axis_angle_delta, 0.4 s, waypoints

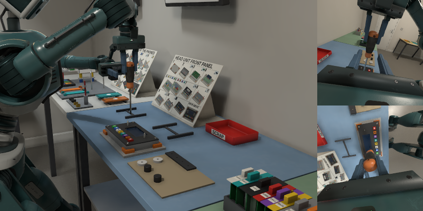R 407 48 292, 0 1 -100, -96 -27 -1, 32. L 390 110 261, 26 -96 -6, -97 -26 0, 46. Base. Camera 180 -1195 507, 25 93 -27, 96 -26 0

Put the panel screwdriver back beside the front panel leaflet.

right position: 0.0 0.0 0.0; gripper: 0.1
left position: 0.3 -1.1 -0.2
base: 0.0 0.0 0.0
